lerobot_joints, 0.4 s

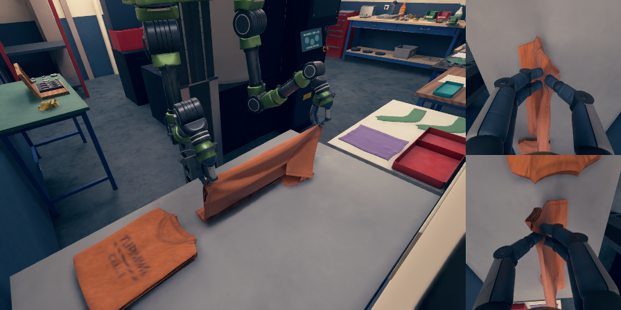R joints 18 3 131 10 -95 169, 467 -330 228, 0 -1 -100, -100 5 0, 0, tips 0 -8 145, 12 3 146, -12 3 146. L joints 12 4 130 11 -94 168, 483 282 227, 1 0 -100, 100 -9 1, 1, tips 0 10 146, 12 -8 146, -12 -7 146. Torso joints 672. Base. Camera 1000 -645 762, -64 51 -58, 64 77 -3
{"right_j1.pos": 18.3, "right_j2.pos": 3.1, "right_j3.pos": 130.9, "right_j4.pos": 9.6, "right_j5.pos": -94.7, "right_j6.pos": 168.7, "right_grip.pos": 0, "right_thumb_x.pos": 0.0, "right_thumb_y.pos": -8.5, "right_thumb_z.pos": 144.7, "right_index_x.pos": 11.5, "right_index_y.pos": 3.0, "right_index_z.pos": 146.1, "right_middle_x.pos": -11.5, "right_middle_y.pos": 3.2, "right_middle_z.pos": 146.2, "left_j1.pos": 11.7, "left_j2.pos": 3.7, "left_j3.pos": 129.9, "left_j4.pos": 10.9, "left_j5.pos": -94.3, "left_j6.pos": 168.2, "left_grip.pos": 1, "left_thumb_x.pos": 0.0, "left_thumb_y.pos": 10.4, "left_thumb_z.pos": 145.5, "left_index_x.pos": 11.5, "left_index_y.pos": -8.2, "left_index_z.pos": 146.4, "left_middle_x.pos": -11.5, "left_middle_y.pos": -7.0, "left_middle_z.pos": 146.1, "t1.pos": 671.8, "forward.pos": 0.0, "left.pos": 0.0, "turn_left.pos": 0.0}

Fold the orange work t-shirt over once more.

{"right_j1.pos": 21.5, "right_j2.pos": -0.9, "right_j3.pos": 140.2, "right_j4.pos": 11.7, "right_j5.pos": -100.8, "right_j6.pos": 167.6, "right_grip.pos": 0, "right_thumb_x.pos": 0.0, "right_thumb_y.pos": 21.1, "right_thumb_z.pos": 125.9, "right_index_x.pos": 11.5, "right_index_y.pos": -20.0, "right_index_z.pos": 133.1, "right_middle_x.pos": -11.5, "right_middle_y.pos": -20.7, "right_middle_z.pos": 132.0, "left_j1.pos": 13.8, "left_j2.pos": -0.4, "left_j3.pos": 139.4, "left_j4.pos": 12.4, "left_j5.pos": -100.3, "left_j6.pos": 167.9, "left_grip.pos": 0, "left_thumb_x.pos": 0.0, "left_thumb_y.pos": -21.0, "left_thumb_z.pos": 126.0, "left_index_x.pos": 11.5, "left_index_y.pos": 15.8, "left_index_z.pos": 133.7, "left_middle_x.pos": -11.5, "left_middle_y.pos": 16.3, "left_middle_z.pos": 133.8, "t1.pos": 671.8, "forward.pos": 0.0, "left.pos": -0.1, "turn_left.pos": 0.0}
